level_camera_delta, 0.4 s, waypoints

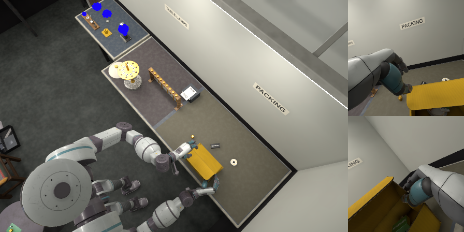R 250 1594 138, 45 21 87, 88 -21 -41, 1, tips 22 44 153, 30 67 155, 6 63 153. L 95 1444 288, 53 84 12, -52 43 -74, 43, tips 21 -26 154, 30 -90 155, 6 -89 154. Base. Camera 1711, -2 94 35, 100 2 0

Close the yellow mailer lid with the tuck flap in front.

R499502504500498500499t498509497i499489496m500500500 L557510457509513523501t500501499i500500500m500500500 B500500500
